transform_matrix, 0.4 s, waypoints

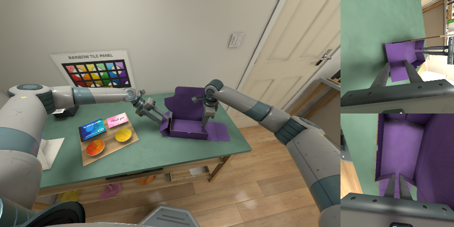R 642 -120 68, 0 -1 -100, 100 5 0, 13. L 627 135 75, 5 -70 -71, 4 -71 71, 53. Base. Head 9 46. Camera 134 16 656, 69 10 -72, 15 -99 0
right matrix: -0.050 0.999 0.002 0.642 0.999 0.050 -0.010 -0.120 -0.010 0.002 -1.000 0.068; gripper: 0.013
left matrix: 0.998 0.040 0.049 0.627 0.063 -0.707 -0.704 0.135 0.007 0.706 -0.709 0.075; gripper: 0.053
base: 0.000 0.000 0.000
head: 0.150 0.800

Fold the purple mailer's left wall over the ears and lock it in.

right matrix: -0.050 0.999 0.000 0.642 0.999 0.050 -0.008 -0.121 -0.008 -0.001 -1.000 0.063; gripper: 0.014
left matrix: 0.985 0.050 0.167 0.622 0.122 -0.882 -0.454 0.109 0.124 0.468 -0.875 0.068; gripper: 0.043
head: 0.148 0.800
